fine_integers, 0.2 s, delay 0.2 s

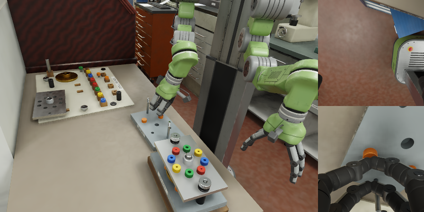R 437 58 50, 11 -30 -95, 95 30 2, 0, tips 17 -4 144, 18 5 144, -18 4 146, -18 -4 146. L 354 466 75, 0 0 -100, 0 -100 0, 126, tips 18 74 147, 18 -74 147, -18 -74 147, -18 74 147. Base. Camera 914 590 520, -57 -63 -53, -77 64 7
43665,5788,5036,16949,23059,-2547,0,1716,-410,14405,1842,485,14413,-1842,444,14599,-1842,-447,14601,35360,46556,7457,-31413,-8,-41,12610,1844,7400,14657,1842,-7408,14654,-1842,-7408,14653,-1842,7408,14653,0,0,0

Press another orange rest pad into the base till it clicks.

43739,5612,5966,16884,22944,-2983,41,1833,-1270,14423,1842,1023,14323,-1842,950,14301,-1842,-952,14303,35885,46806,7168,-31443,-7,53,12610,1844,7400,14657,1842,-7408,14653,-1842,-7408,14653,-1842,7408,14653,11,15,7
